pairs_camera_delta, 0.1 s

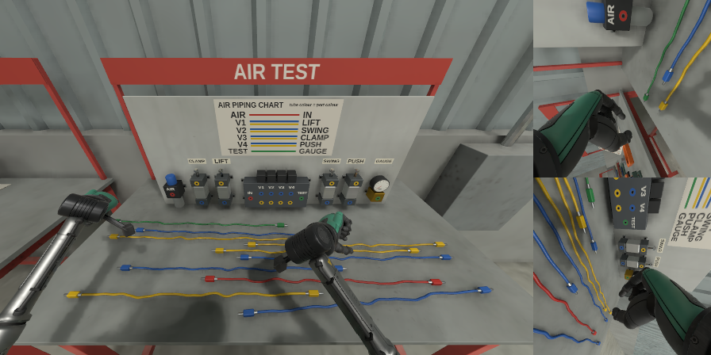R 214 177 480, 77 54 34, 0 -54 84, 12, tips 15 27 124, 15 66 125, 6 43 74, -10 40 66, -21 39 59. L -543 127 561, -76 54 36, -1 54 -84, 13, tips 15 -27 124, 15 -66 125, 6 -44 74, -10 -40 66, -21 -39 59. Base. Head 0 30. Camera 1395, 0 -84 -54

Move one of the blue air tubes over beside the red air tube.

R: position x=+0 y=+0 z=+1 thumb thumb_x=+0 thumb_y=+0 thumb_z=+0 index index_x=-1 index_y=+0 index_z=+0 middle middle_x=+0 middle_y=+0 middle_z=-1 little little_x=+1 little_y=+0 little_z=-1 | L: position x=+1 y=+0 z=+1 rotation rx=+0.0 ry=+0.0 rz=+0.0 grip=+1 thumb thumb_x=+0 thumb_y=+0 thumb_z=+0 index index_x=-1 index_y=-1 index_z=+0 middle middle_x=+0 middle_y=+0 middle_z=+0 ring ring_x=+0 ring_y=+0 ring_z=+0 little little_x=+0 little_y=+1 little_z=+0 | base forward=+0 left=+0 turn_left=+0.0 | head pan=+0.2 tilt=-0.1
